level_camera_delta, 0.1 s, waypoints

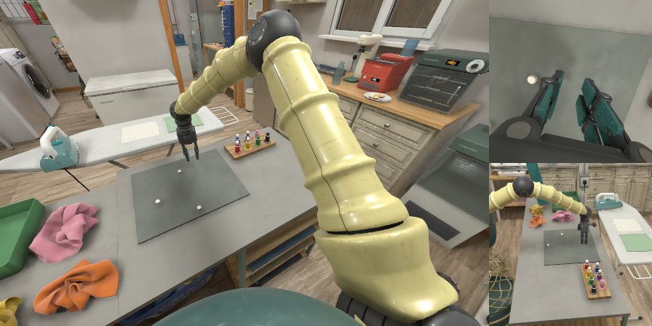R -263 538 695, 0 100 1, 95 0 32, 31. Base. Camera 625, 0 65 76, 100 0 0

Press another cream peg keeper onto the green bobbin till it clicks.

R476507482500499500500 B500500500
